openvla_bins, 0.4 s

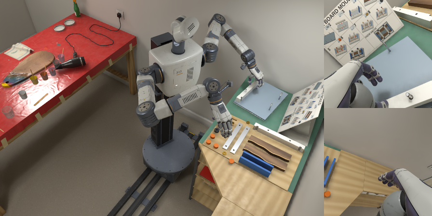R 294 87 1373, -1 67 74, 53 63 -57, 96, tips 15 -12 123, 21 106 124, 4 106 125, -13 107 122, -28 104 102. L 648 -162 1970, -2 69 73, -80 -45 40, 39, tips 15 -20 124, 24 -74 126, 6 -74 125, -10 -40 66, -22 -40 58. Base. Camera 2296, 1 -67 -74

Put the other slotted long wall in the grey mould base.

128 128 128 128 128 128 255 128 128 128 128 128 128 128 128 128 128 128 128 128 128 128 146 187 70 130 70 65 104 128 128 128 128 128 128 128 128 128 128 128 128 128 128 128 128 128 128
